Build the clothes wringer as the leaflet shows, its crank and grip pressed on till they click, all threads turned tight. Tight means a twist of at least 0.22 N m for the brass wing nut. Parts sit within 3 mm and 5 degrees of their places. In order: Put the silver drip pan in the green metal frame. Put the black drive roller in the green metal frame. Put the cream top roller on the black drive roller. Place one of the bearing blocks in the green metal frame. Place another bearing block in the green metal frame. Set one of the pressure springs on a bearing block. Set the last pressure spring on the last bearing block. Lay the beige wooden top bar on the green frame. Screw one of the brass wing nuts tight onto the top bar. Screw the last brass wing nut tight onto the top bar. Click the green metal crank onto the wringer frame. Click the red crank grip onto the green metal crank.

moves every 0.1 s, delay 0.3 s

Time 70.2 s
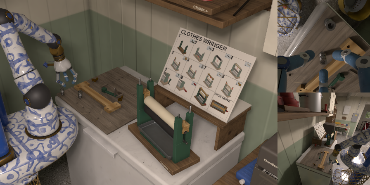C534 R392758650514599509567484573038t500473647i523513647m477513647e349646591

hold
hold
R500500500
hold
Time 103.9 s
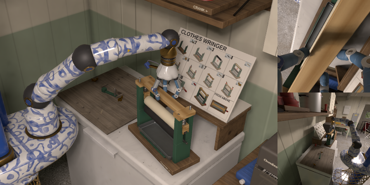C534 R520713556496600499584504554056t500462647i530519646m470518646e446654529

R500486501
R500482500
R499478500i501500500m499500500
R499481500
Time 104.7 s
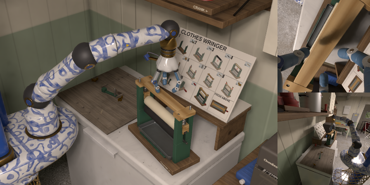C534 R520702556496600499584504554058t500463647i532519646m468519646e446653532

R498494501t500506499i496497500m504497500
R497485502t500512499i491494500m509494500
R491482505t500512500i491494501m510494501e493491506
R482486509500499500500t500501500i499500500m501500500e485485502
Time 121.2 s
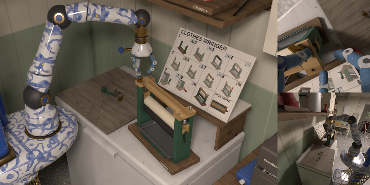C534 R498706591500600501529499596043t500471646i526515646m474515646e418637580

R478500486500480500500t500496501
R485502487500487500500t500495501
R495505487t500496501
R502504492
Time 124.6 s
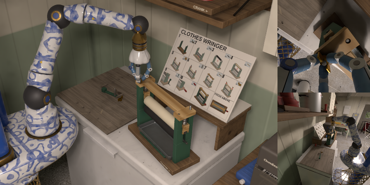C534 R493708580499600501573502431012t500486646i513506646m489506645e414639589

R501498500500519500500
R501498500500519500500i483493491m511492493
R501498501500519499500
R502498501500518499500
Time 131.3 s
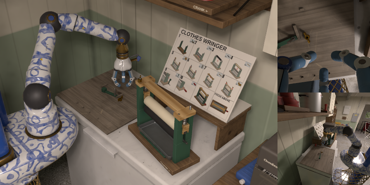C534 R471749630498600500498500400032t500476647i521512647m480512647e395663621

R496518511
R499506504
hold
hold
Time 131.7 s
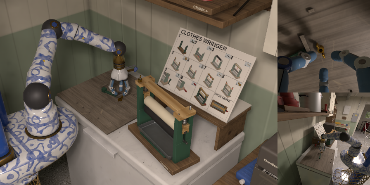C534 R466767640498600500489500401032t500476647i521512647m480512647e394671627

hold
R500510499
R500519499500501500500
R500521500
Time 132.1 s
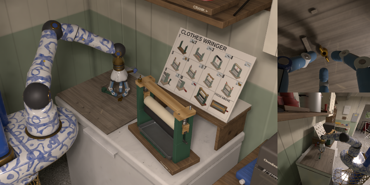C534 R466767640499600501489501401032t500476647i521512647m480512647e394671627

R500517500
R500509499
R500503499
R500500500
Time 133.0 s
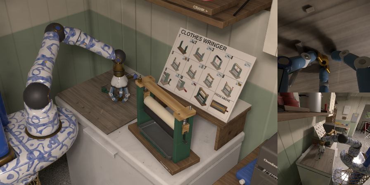C534 R466776640499600501488501401031t500477647i521512647m480512647e396675629

Rt500507497i491494496m510494496
Rm509495497
Rt500501502i503502502m496502502
Rt500499500i499500499m499501500
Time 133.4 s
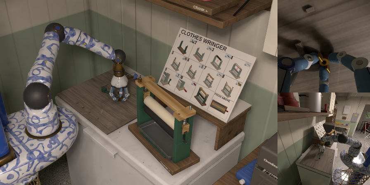C534 R466776640499600501488501401015t500484645i514508645m487507645e396675629

Rt500503498i494497497m504498498
Ri492495496m507497497
Rt500504498
hold
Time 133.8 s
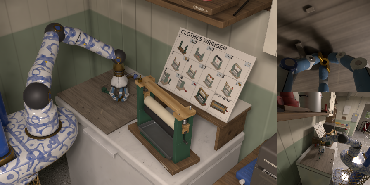C534 R466776640499600501488501401015t500485646i514508645m487507645e396675629

hold
R501485499500499500500
R502469496500497500500e495485493
R506454489500491500500e496476488
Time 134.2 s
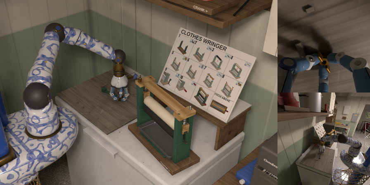C534 R466776640499600501488501401013t500485645i514508645m488506645e396675629

R510445482500485500500e500469482
R515441475500479500500e505465477
R517442470499476500500e508466474
R520444467499476500500e511469473
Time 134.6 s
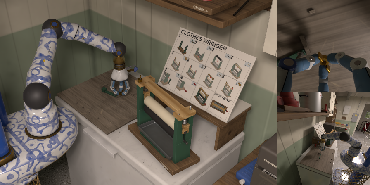C534 R469758636499600502500502400013t500485645i514508645m488506645e395665623

R521445465499477500500e513472473
R522445464499479500500e514475473
R522446463499482500500e515478473
R523447462500484500500i493495497m504499499e517482473
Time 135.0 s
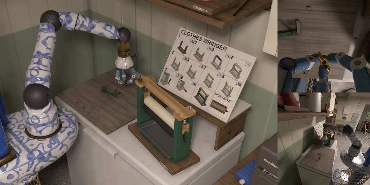C534 R476735623499600502534502406013t500485645i514508645m488506645e399652612

R523449462500484500500
R525452460499483500500
R528455457499481500500
R531463454499479500500
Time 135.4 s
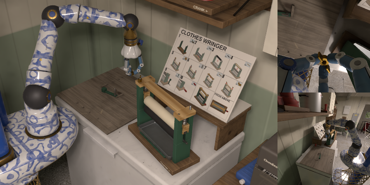C534 R486713608500600502556502417013t500485645i514508646m488506645e405644600

R534471450500478500500
R537481448500479500500e541508480
R537488449500482500500
R530495459499487500500
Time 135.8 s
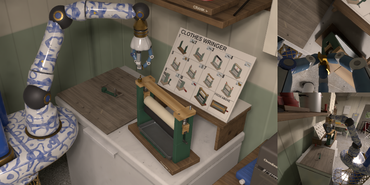C534 R499697589500600502578501437013t500485645i514507646m488506645e418641590

R522497469499492500500
R511499484
R504500494500499499500
R500500500
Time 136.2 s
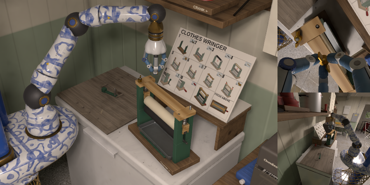C534 R511693571499600501589501454013t500485645i514507646m488506645e433646582

hold
hold
B500495500
B499487500
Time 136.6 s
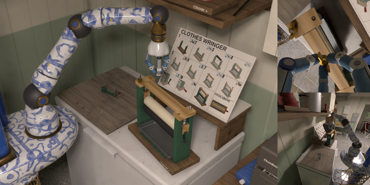C534 R513693570500600501589501455013t500485645i514507646m488506645e434646581

B497477500
B496468500
B496461500
Ri492495495m505500498 B496456500
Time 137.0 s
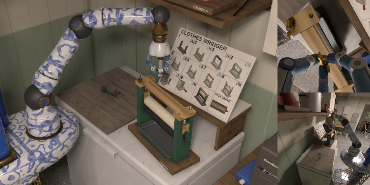C534 R516693566500600501589500455013t500485645i514507646m488506645e437646577

B495452500
B495450501
B495451501
B495453500
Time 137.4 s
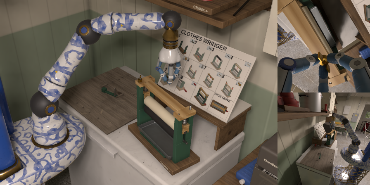C534 R526693551500600501589501455013t500485645i513507645m488506645e448646563

B496458500
B497465500
B497473500
B498482500
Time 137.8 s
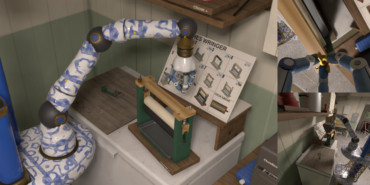C534 R538693535500600501589501455013t500485645i513507645m488506645e459646547

B499491500
hold
hold
hold
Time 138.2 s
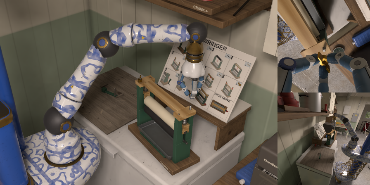C534 R543693529500600501589501455013t500485645i513507645m488506645e464646541

hold
hold
Rm504500499
hold
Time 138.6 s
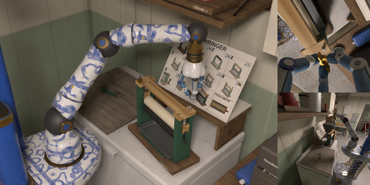C534 R543693529500600501589501455013t500485645i513507645m488506645e464646540

hold
R500513499500501500500
R500525499
R500520500500501499500
R500507500
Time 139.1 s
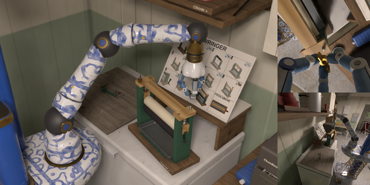C534 R543693529500600501589501455013t500485645i513507645m487507646e464646541

hold
hold
R500504500498499502500
R500507499496499503500
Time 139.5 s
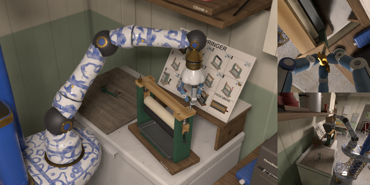C534 R543700529501600501589500454013t500485645i513507645m487507646e463646542

hold
hold
R499500500499500500500
hold
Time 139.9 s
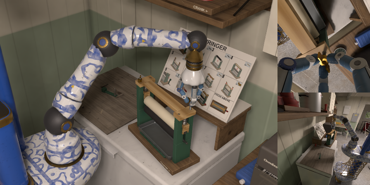C534 R543702528498600498589501455013t500485645i513507645m487507646e464648543

R500500500500500500500
R500500500
R500504500499500499500
R500509501
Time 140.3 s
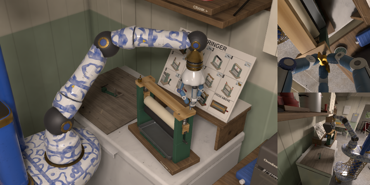C534 R543702529498600497589500455013t500485645i513507645m487507646e464648543

R500510501499500499500
R500509500499501499500
R500506500499508500500
R500502500500518500500
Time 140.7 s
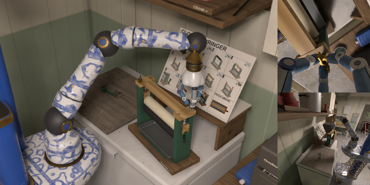C534 R543705529499600496589499455013t500485645i513507645m487507646e464648545

R501501500500530500500
R501501501500539500500e507511509
R501501501500543500500
R501501501500543500500
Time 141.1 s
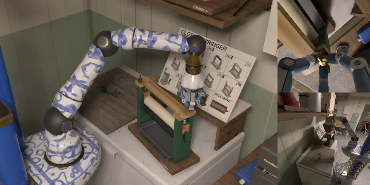C534 R543706528499600496580498440013t500485645i513507645m488507646e464649546

R501501500500543500500
R501501500499544500500
R501501500499544500500e506511507
R500501500500542500500
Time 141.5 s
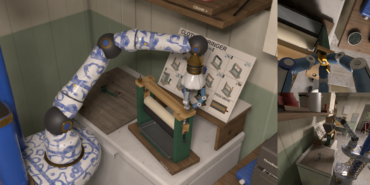C534 R543706529496600497531499405013t500486645i513507645m488507646e467653549

R500501500500535500500t501503499i493496497m504499498
R500501500500526500500
R501501500500514500500
R501501500500505500500
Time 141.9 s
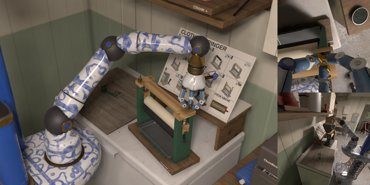C534 R543706529494600499471498404013t500486645i513507645m488507646e469657551

Rt501503499i492495496
R500501500
R500500499i494496497m503499499
R499497497500500499500t500501500i498499499m501500500
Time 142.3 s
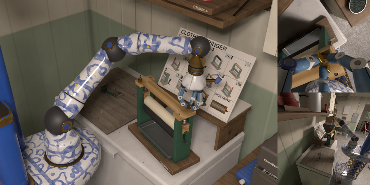C534 R543707529494600500454498411013t500486645i513508645m488507645e470657551

R498494495500500498500t500499500i500501500m499500500
R497494494500500497500i501501500m499501500
R497496494500500497500t500500499i502501500m498502500
R498499494500500497500t500500498i503502500m498503499
R499499492500499497500t500498498i506503500m494505500
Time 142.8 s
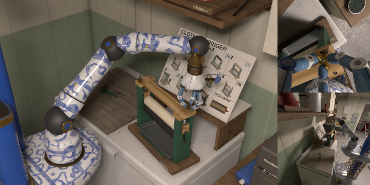C534 R542705528496600501454499411017t500482647i513508645m486506646e468655551

R506499486500491498500t500492498i511506501m489510500
R512499479500484499500t500492499i509505501m488510501
R508500475500480500500t500494499m492506501e510500486
R497500477500479500500i503502501m498501501
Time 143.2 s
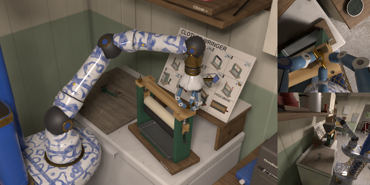C534 R542705525500600501459501409032t500473647i519511645m480511646e467654551

R487499487500478500500
R482499497500478500500t500504499
R482500511500477500500t500504500m501499500
R492500521499477500500
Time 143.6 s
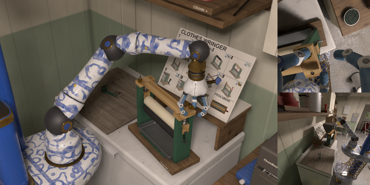C534 R544705517501600501486501401047t500465646i525515647m473516647e468652546

R508501524499478501500t500499502
R519501521500478501500
R525501510500478500500t500496502
R527501499500479499500
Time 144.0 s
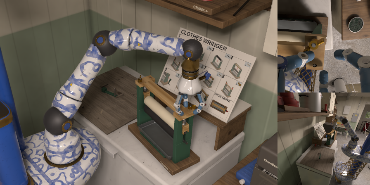C534 R540705523500600501518501402042t500473645i526515647m474515647e463649547

R521501488501479500500
R512501481501479500500e513505487
R499500481500479499500t500503500e500497493
R488500486500479499500t500505499e489489498
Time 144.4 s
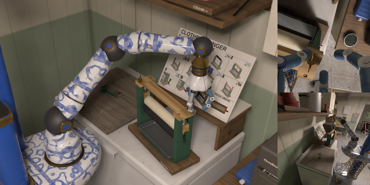C534 R550705524500600501548501412046t500466648i526515647m474515647e472654542

R479500494499479500500t500504499
R479499507500478500500
R489500522500478500500
R499500528499478500500t500496501
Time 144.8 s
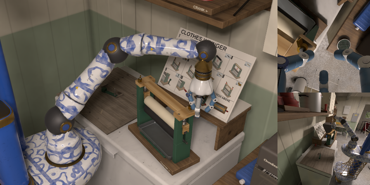C534 R548705519500600502572501430042t500473646i526515647m474515647e470651541

R511500525499479500500
R520501519500479500500t500495501
R524502506501479500500t500498501
R521501494501479500500
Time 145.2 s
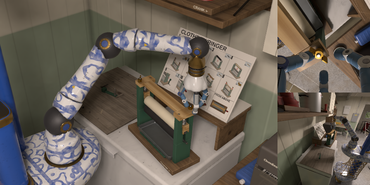C534 R546705528500600501590500456044t500470646i526515647m474515647e467649542

R511500486500479500500t500503500
R500501482500479499500t500505499
R487501481499479499500t500504499
R478500490500478499500e478482504
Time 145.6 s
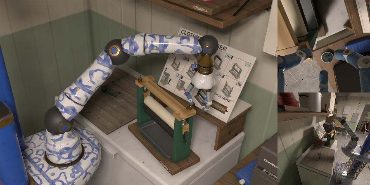C534 R554705530500600502599501486046t500467648i526515647m474515647e475654538

R477500508500478500500e476483508
R481500521499479500500
R492500526499479500500t500496501
R503500527500479500500t500496501
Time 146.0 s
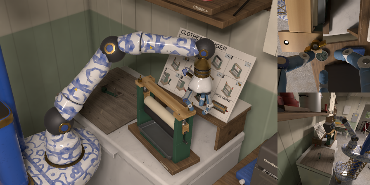C534 R548706526501600502599499517042t500473646i526515647m474515647e468648538

R514500521500479501500
R519501511500479501500
R517501497500479500500t500503499
R511501486500479499500t500505499
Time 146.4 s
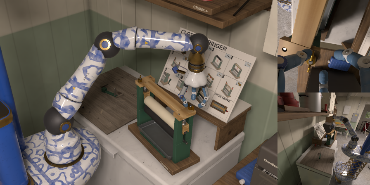C534 R548706536500600501589500546047t500466648i526515647m474515647e467648540

R501500477500479499500t500505499
R489500479501479500500
R478500491500479500500t500497500
R475500501500480500500t500496501
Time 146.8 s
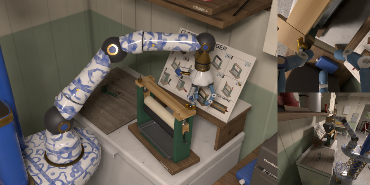C534 R552706533500600501571499571042t500473646i526515647m474515647e471650537

R481502498500487500500t500495501e481487501
R489504491
R496503492
Rt500500501
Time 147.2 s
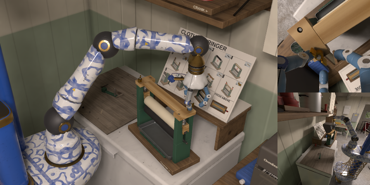C534 R544707531500600502550499587043t500471646i526515647m474515647e463643535

R500500499t500501500
hold
Rt500504500i497498500m503498500
Rt500509500i493496500m507496500
Rt500512500i489494500m511494500
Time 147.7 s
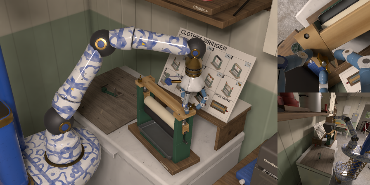C534 R543707529500600502549499587044t500470647i526515647m474515647e462642535

Rt500513500i489494500m511494500
Rt500511500i489494500m511494500
Rt500504498i495497497m505497497
R500501500500502500500t500504497i495497496m507495495
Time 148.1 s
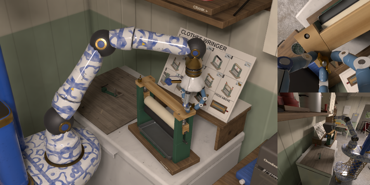C534 R543707529500600501549499587022t500481647i517510647m483510647e462642535

R500501500500514500500t500504496i494496495m507495494
R499499500500528500500t500505497i493496496m508494495
R499499500500541500500t500505497i492496496m508493495
R499499500500550500500t500506497i491495495m509491494
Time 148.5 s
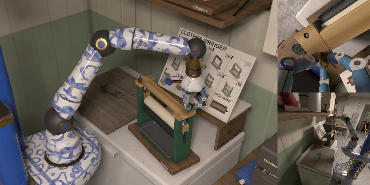C534 R543708529500600501556499583016t500485646i514508646m486510646e462643535

R498499500500555501500t500507497i489495495m509489494e502507512
R499499501500556501500t500508496i488494493
R500498501500555500500t500508496i488493493m509494495
R499498501500555500500i487493492m510494494
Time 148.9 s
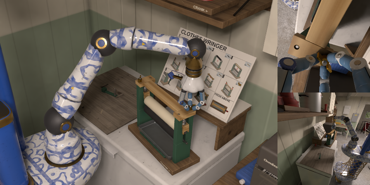C534 R543708528500600501595500530013t500486645i514508646m489507644e463644539

R499499501500555500500t500509495i487492492e503508513
R500499501500555500500
R500498501500555500500
R500498500500553500500e504509512
